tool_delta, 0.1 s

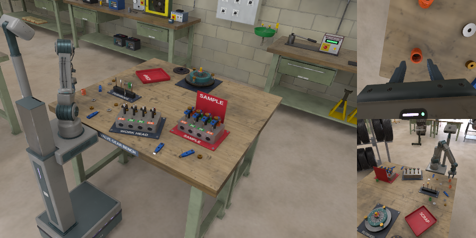R -768 1002 1814, 1 100 -1, 99 -1 -15, 49. Base. Camera 2050, 3 55 83, 100 -6 0

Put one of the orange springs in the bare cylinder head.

R500500504 B500500500
